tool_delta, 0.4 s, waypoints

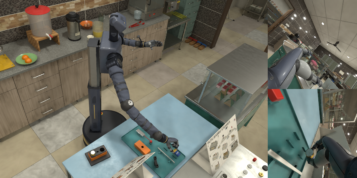R 447 1466 963, 46 73 -50, 73 0 68, 14, tips 15 26 124, 15 67 125, 7 43 65, -10 41 58, -21 39 54. L 327 1138 1928, 51 -8 -86, -80 33 -50, 96, tips 15 12 123, 21 -106 124, 4 -106 125, -13 -107 122, -28 -104 102. Base. Camera 2308, 6 67 74, 100 -9 0

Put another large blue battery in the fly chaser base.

R476501474500500500486t501519494i503480494m500500500r500500500l501500500 L500500500 B500500500
